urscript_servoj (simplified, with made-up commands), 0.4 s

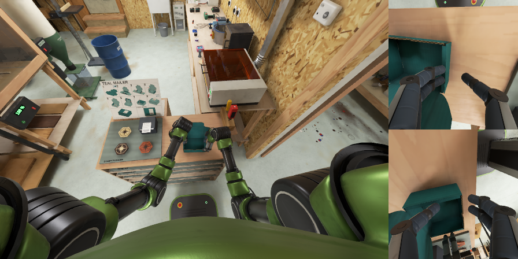R joints -7 -5 108 6 -68 -159, 467 -114 954, -11 32 -94, -98 11 15, 53, tips 0 -34 144, 12 36 147, -12 36 147. L joints -27 12 88 -33 -108 -74, 511 53 949, 6 -14 -99, 7 99 -14, 31, tips 0 24 145, 12 -23 147, -12 -23 147. Torso joints 770. Base. Camera 98 -6 1762, 53 -5 -85, -9 -100 0
right: servoj([-0.1230, -0.0921, 1.8859, 0.1129, -1.1936, -2.7762])
right: rq_move(149)
right: set_thumb([0.000, -0.034, 0.144])
right: set_index([0.012, 0.036, 0.147])
right: set_middle([-0.012, 0.036, 0.147])
left: servoj([-0.4637, 0.2151, 1.5391, -0.5689, -1.8789, -1.2878])
left: rq_move(193)
left: set_thumb([0.000, 0.024, 0.145])
left: set_index([0.012, -0.023, 0.147])
left: set_middle([-0.012, -0.023, 0.147])
set_torso([0.770])
set_base([0.000, 0.000, 0.0000])

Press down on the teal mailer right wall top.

right: servoj([-0.1252, -0.0869, 1.8765, 0.1080, -1.2173, -2.7717])
right: rq_move(137)
right: set_thumb([0.000, -0.040, 0.147])
right: set_middle([-0.012, 0.036, 0.146])
left: servoj([-0.4624, 0.2198, 1.5342, -0.5686, -1.8794, -1.2893])
left: rq_move(192)
left: set_index([0.012, -0.024, 0.147])
set_torso([0.769])
set_base([0.000, 0.000, 0.0001])
